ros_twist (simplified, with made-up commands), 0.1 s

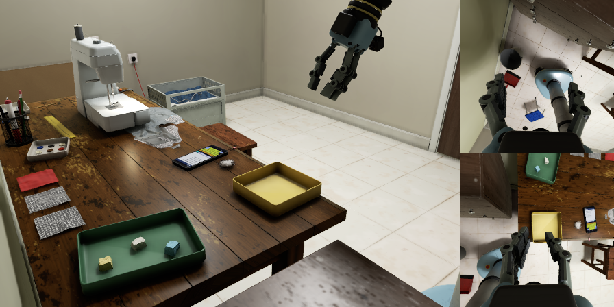R 291 -406 276, 35 -31 -88, -33 -92 19, 32. L 501 241 242, 0 0 -100, 0 -100 0, 104. Camera 989 -155 470, -75 -51 -42, -55 83 -2

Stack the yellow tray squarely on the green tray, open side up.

right_twist: {linear: {x: -0.079, y: -0.028, z: -0.013}, angular: {x: -0.21, y: -0.44, z: -0.28}}
right_gripper: {position: 0.032}
left_twist: {linear: {x: 0.000, y: 0.000, z: 0.000}, angular: {x: 0.00, y: 0.00, z: 0.00}}
left_gripper: {position: 0.104}
